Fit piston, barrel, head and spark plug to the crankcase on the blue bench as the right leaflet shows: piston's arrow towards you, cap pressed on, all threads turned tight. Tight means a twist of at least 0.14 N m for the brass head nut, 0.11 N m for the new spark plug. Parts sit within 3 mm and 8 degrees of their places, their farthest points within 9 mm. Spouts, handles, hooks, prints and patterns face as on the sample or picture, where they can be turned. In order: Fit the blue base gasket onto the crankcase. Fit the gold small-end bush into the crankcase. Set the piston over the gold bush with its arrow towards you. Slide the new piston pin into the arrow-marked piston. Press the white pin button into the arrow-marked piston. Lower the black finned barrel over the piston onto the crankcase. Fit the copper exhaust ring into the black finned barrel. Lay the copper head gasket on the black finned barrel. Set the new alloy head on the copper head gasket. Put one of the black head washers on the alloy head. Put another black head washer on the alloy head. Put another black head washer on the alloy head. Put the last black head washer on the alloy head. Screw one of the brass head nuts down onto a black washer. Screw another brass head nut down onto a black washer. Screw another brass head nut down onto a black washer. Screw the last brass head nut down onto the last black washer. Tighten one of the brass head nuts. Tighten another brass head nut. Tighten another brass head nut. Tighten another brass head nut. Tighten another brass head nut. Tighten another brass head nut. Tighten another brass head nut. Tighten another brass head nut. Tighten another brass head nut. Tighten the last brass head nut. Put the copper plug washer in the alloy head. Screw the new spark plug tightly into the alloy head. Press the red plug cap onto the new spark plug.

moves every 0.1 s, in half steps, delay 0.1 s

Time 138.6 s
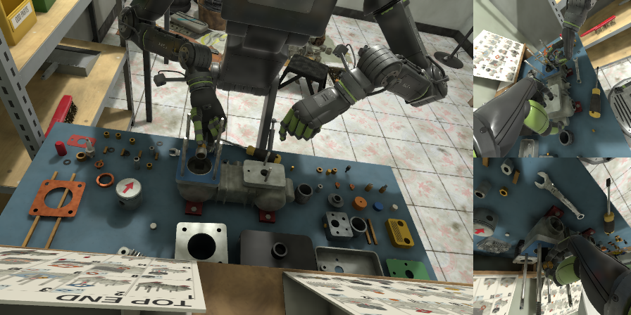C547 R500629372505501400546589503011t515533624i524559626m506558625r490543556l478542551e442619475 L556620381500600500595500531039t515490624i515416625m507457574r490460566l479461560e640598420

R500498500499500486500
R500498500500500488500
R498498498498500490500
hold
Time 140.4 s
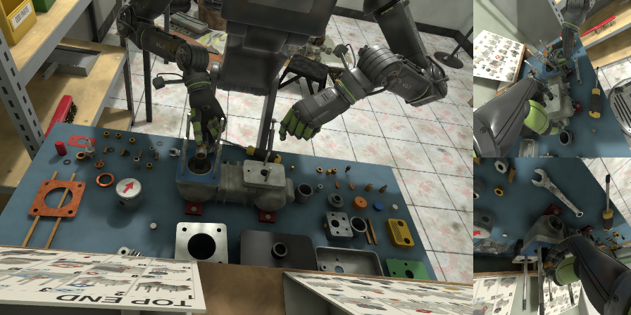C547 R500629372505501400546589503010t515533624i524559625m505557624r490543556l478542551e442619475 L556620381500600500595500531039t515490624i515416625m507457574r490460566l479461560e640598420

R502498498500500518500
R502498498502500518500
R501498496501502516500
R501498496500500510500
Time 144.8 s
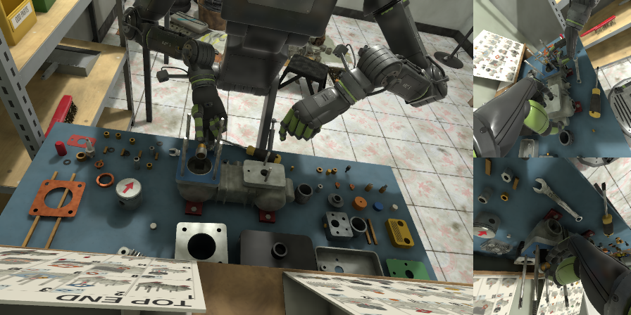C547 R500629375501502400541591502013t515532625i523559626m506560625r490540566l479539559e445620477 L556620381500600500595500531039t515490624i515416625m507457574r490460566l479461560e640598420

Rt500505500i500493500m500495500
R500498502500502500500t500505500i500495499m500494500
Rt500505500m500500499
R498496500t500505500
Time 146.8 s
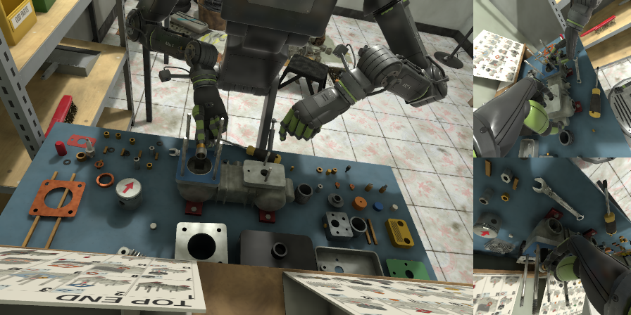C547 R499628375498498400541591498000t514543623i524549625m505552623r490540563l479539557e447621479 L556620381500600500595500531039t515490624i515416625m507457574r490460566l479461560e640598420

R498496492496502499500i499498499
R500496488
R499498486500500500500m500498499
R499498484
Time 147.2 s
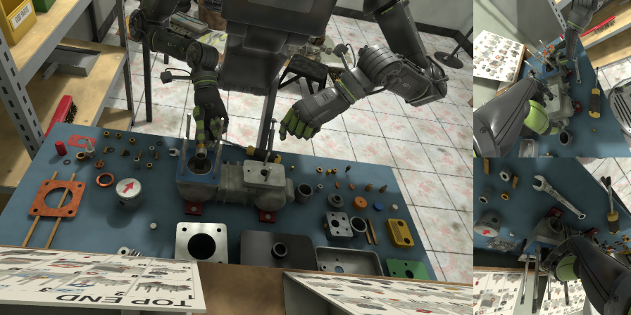C547 R499628374497497400541591496000t514543623i524549625m505551623r490540563l479539557e448621479 L556620381500600500595500531039t515490624i515416625m507457574r490460566l479461560e640598420

R498498480m500498499
hold
hold
R498498482498504500500i500499500
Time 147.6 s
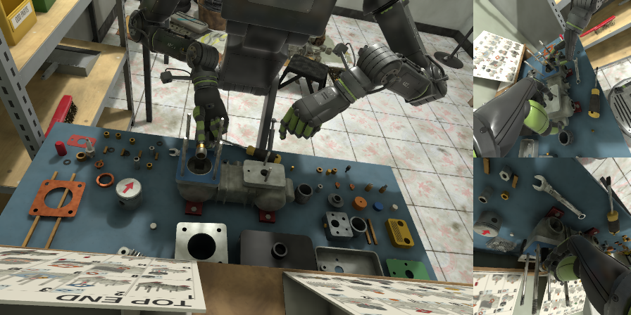C547 R499628374497497400541591496000t514543623i524549625m505551623r490540563l479539557e448622478 L556620381500600500595500531039t515490624i515416625m507457574r490460566l479461560e640598420

R500498482498508500500t501503499
R500498482500508500500
R500498482500508500500
R500500482498510500500
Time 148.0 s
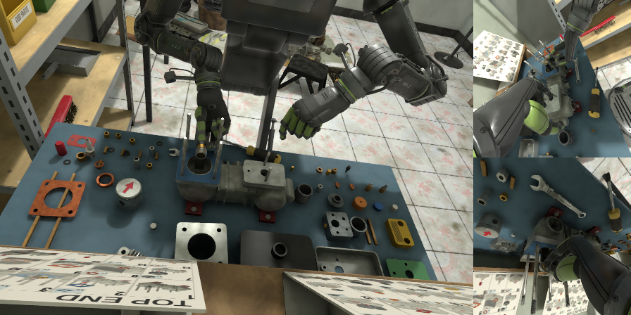C547 R500629374491497400541591494000t514543623i524548625m505551623r490540563l479539557e453624479 L556620381500600500595500531039t515490624i515416625m507457574r490460566l479461560e640598420

R500500482498508500500e534512497
R501498484500504500500e521508494
R499498486
R499498486500500500500t501502499
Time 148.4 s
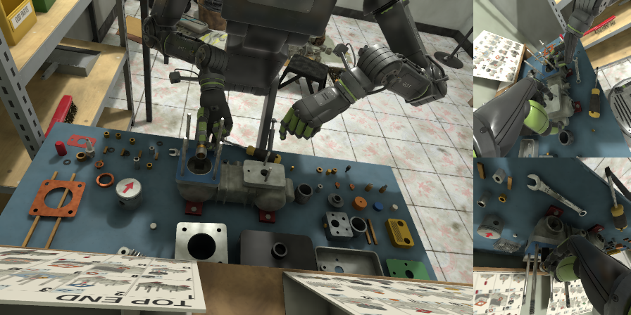C547 R500629373487497401540591492000t514542623i524547624m505551622r490540563l479539557e458625480 L556620381500600500595500531039t515490624i515416625m507457574r490460566l479461560e640598420

hold
hold
R498498490500498500500
R497498496500496500500
R496498503500492500500
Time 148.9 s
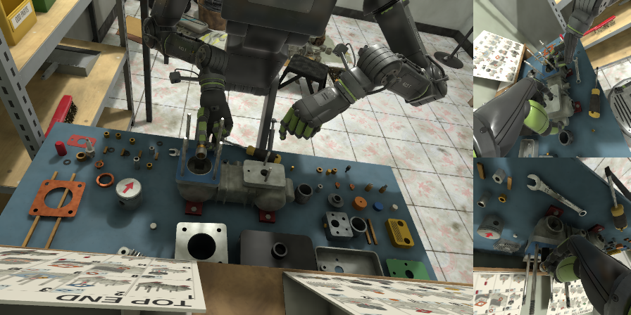C547 R500629373487497401540591492000t514541623i523547624m505550622r490540563l479539557e457625480 L556620381500600500595500531039t515490624i515416625m507457574r490460566l479461560e640598420

R495498507500492500500
R497498507500494500500
hold
hold
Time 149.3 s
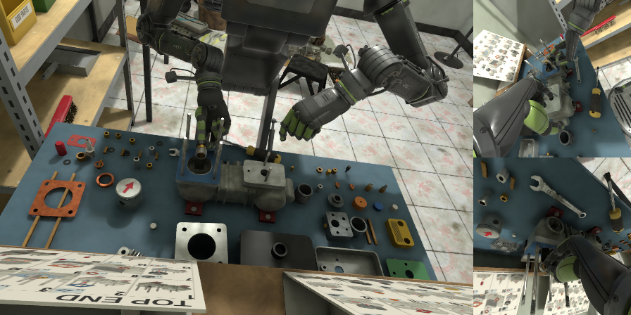C547 R500629374492497400540591494000t514541623i524549625m505550622r490540563l479539557e453623481 L556620380500600500595500531039t515490624i515416625m507457574r490460566l479461560e640598420

hold
Rt500497501i500502501m499503502
hold
Ri500503501
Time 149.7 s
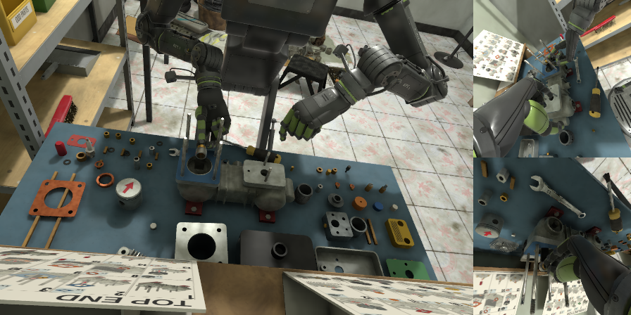C547 R500629374492497400540591494000t514540624i524551626m504552624r490540563l479539557e453623481 L556620381500600500595500531039t515490624i515416625m507457574r490460566l479461560e640598420

Rm500502502
Ri500503500
hold
Ri500503501
Ri500503501
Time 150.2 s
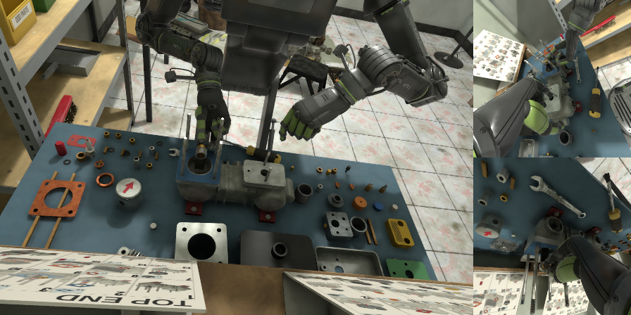C547 R500629374492497400540591494000t514539624i523551626m504555626r490540563l479539557e453623481 L556620381500600500595500531039t515490624i515416625m507457574r490460566l479461560e640598420

hold
Ri500502500
Ri500502500
hold
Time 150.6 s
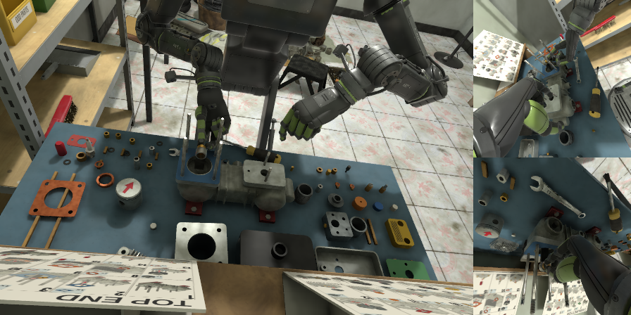C547 R500629374492497400541591494000t514539624i523552626m504555626r490540563l479539557e453623481 L556620381500600500595500531039t515490624i515416625m507457574r490460566l479461560e640598420

R498498500502500500500i500503501
R496498501509500502500i500503501
R494498499516500507500m500500499
R495498497513500506500i499502501
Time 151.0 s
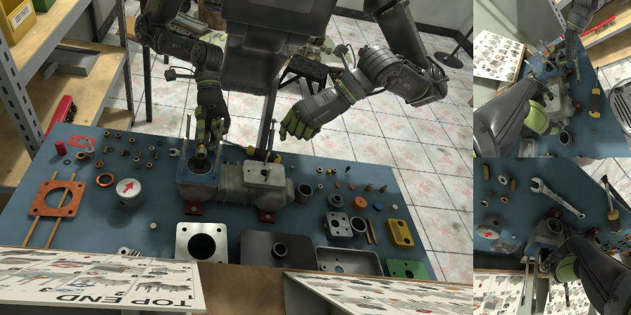C547 R499629374492503400538592500001t514538624i522553627m504555626r490540563l479539557e452624477 L556620381500600500595500531039t515490624i515416625m507457574r490460566l479461560e640598420

R496498493i499502501m501499499
R496500491m501497499
R496498491i499502501
R496498489
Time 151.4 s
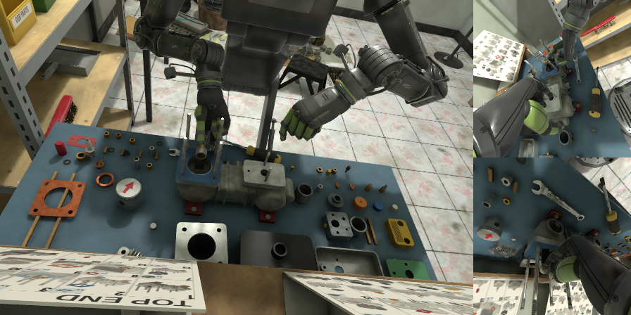C547 R499629374493506400538593503000t514538624i521553626m504555625r490540563l479539557e452624475 L556620381500600500595500531039t515490624i515416625m507457574r490460566l479461560e640598420

R495498487t501499501
R495498485
R495498483t501498501i499502501
Rt501497501
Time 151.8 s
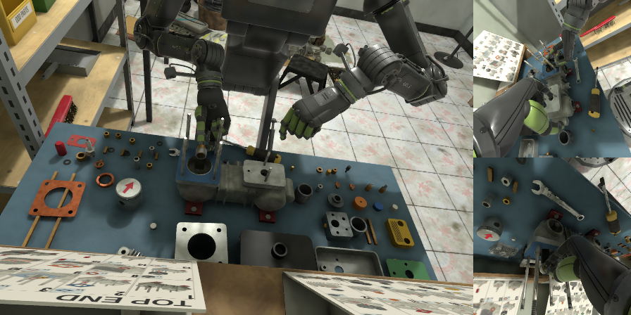C547 R499629373493506400538593503000t515539624i520552626m504555625r490540563l479539557e453624475 L556620381500600500595500531039t515490624i515416625m507457574r490460566l479461560e640598420

Rt501496501
hold
R495498483
L499500494
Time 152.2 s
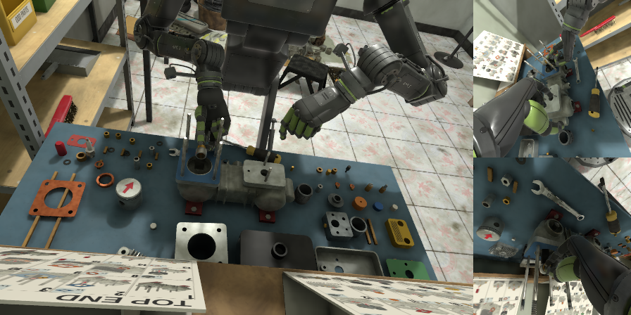C547 R500629373493506400538593503000t515538625i520552626m504554625r490540563l479539557e453624475 L556620381500600500595500531039t515490624i515416625m507457574r490460566l479461560e640598420

R496498491 L498500488
R498498498 L498500480
R498498509t501500500i501502501 L497500476
R498498521 L497498476
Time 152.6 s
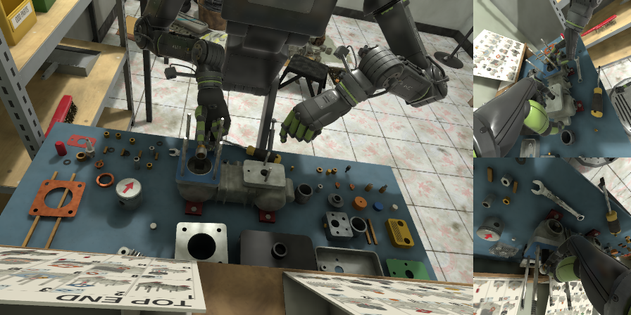C547 R500629374492506400538593502002t515537625i520552626m504555625r490540563l479539557e453624475 L556620378500600500595500531039t515490624i515416625m507457574r490460566l479461560e640597420

R499498527i501502500 L498498480
R499498527i501502501 L499498484
R499496516i500502501 L500498492
Ri500502500e508500509
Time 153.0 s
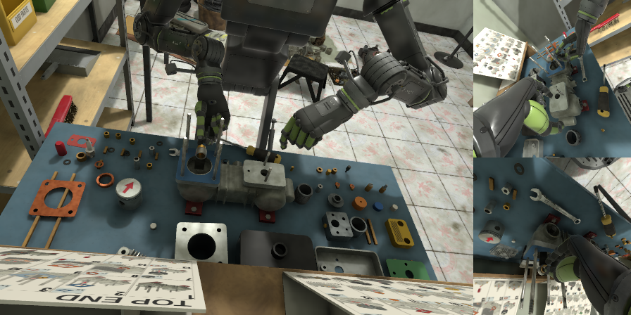C547 R499629379492505400538593502002t516538625i521556627m505553624r490540563l479539557e451623480 L556620374500600500595500531039t515490624i515416625m507457574r490460566l479461560e638597417

Ri500502501
Ri500502501
hold
Ri500502501
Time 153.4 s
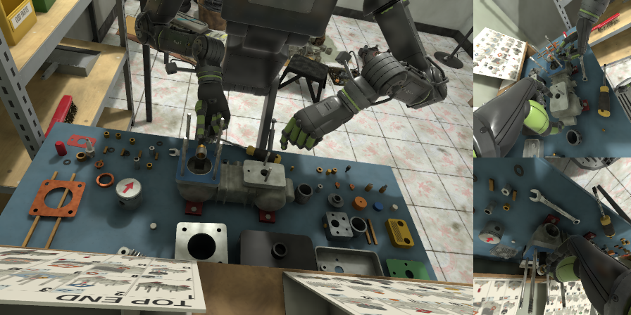C547 R499629378492505400538593502002t516538625i521557627m505553624r490540563l479539557e452623481 L556620374500600500595500531039t515490624i515416625m507457574r490460566l479461560e638597417

L498498502
L496498503
Ri500502500
Ri500502500
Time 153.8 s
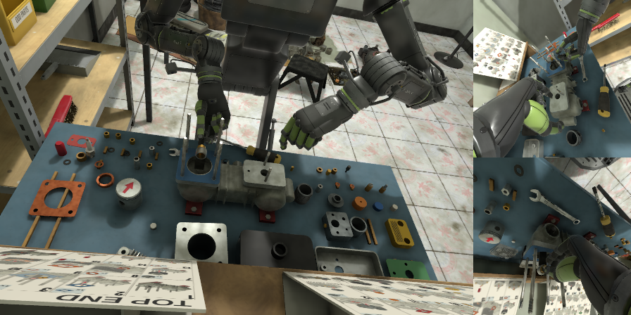C547 R499629378492505400538593502003t516538625i521559628m505553624r490540563l479539557e452623481 L555620374500600500595500531039t515490624i515416625m507457574r490460566l479461560e638597417

Ri500502500 L500498500
Ri500502500
R500498500500502502500t499503500i503492498m502502501r500500503l500500502
R499498494503502504500t500506498i502489497m501500500r500500502
R498498490503502506500t500510497i500489497m501497499r500501499l500501499
